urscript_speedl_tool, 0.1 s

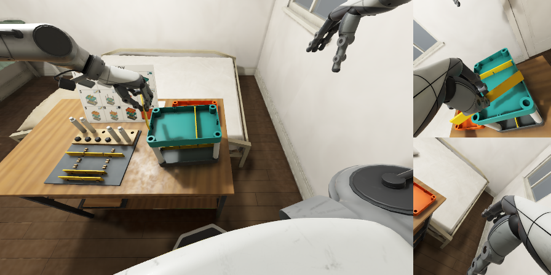R 323 182 432, 0 100 0, 1 0 100, 104, tips 9 -10 133, 25 112 135, 6 113 135, -11 113 131. L -219 332 395, 8 100 3, -94 9 -33, 0, tips 17 -44 134, 25 -59 135, 7 -58 135, -11 -37 70. Base. Head -17 52. Camera 626, 0 79 62, 100 0 0

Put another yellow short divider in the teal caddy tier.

speedl(in_tool([-0.004, 0.000, 0.001, 0.00, 0.00, 0.00]), a=5) # right
rq_move(0) # right
set_thumb([0.000, 0.000, 0.000]) # right
set_index([0.000, 0.000, 0.000]) # right
set_middle([0.000, 0.000, 0.000]) # right
set_ring([0.000, 0.000, 0.000]) # right
speedl(in_tool([-0.009, -0.197, 0.089, 0.01, 0.07, 0.60]), a=5) # left
rq_move(255) # left
set_thumb([0.000, 0.000, 0.000]) # left
set_index([0.000, 0.000, 0.000]) # left
set_middle([0.000, 0.000, 0.000]) # left
set_ring([0.000, 0.000, 0.000]) # left
set_base([0.000, 0.000, 0.00])
set_head([0.00, 0.00])
